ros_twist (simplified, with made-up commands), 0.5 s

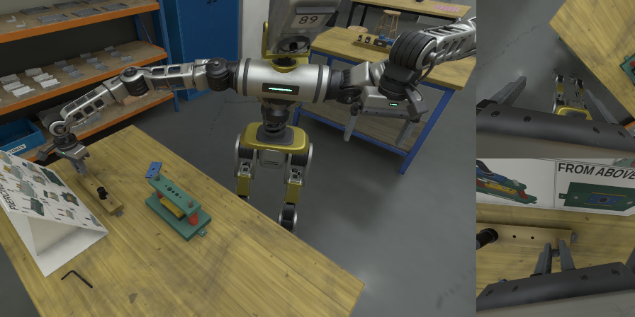R 321 -701 64, 0 0 -100, -21 -98 0, 15. L 355 235 389, 0 0 -100, 0 -100 0, 110. Base. Camera 916 3 776, -73 -13 -67, -18 98 1

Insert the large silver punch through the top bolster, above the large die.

right_twist: {linear: {x: -0.007, y: -0.010, z: 0.013}, angular: {x: 0.00, y: 0.01, z: 1.95}}
right_gripper: {position: 0.000}
left_twist: {linear: {x: 0.000, y: 0.000, z: 0.000}, angular: {x: 0.00, y: 0.00, z: 0.00}}
left_gripper: {position: 0.110}
cmd_vel: {linear: {x: 0.000, y: 0.000}, angular: {z: 0.000}}
